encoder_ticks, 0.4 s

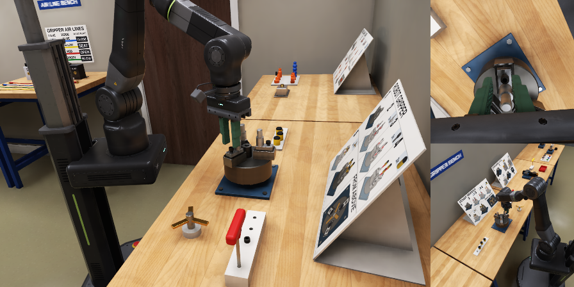R joints 29 31 88 1 60 -75, 440 -284 151, 1 1 -100, -71 70 0, 26. Torso joints 482. Base. Camera 459 -1055 495, -7 91 -41, 100 4 -8
2381,2403,3052,2056,2734,1192,26,482,0,0,2048

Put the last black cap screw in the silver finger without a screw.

2454,2470,2947,2053,2773,1005,26,482,0,0,2048
